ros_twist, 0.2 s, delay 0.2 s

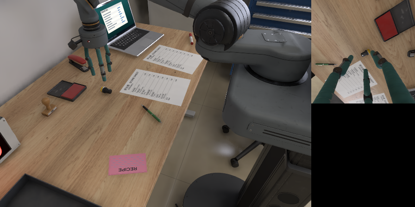R 669 -89 120, -5 0 -100, 98 22 -5, 66. Camera 168 574 669, 27 -69 -67, -93 -37 1

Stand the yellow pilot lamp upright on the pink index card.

twist: {linear: {x: 0.019, y: 0.007, z: -0.103}, angular: {x: -0.02, y: 0.01, z: -0.19}}
gripper: {position: 0.066}
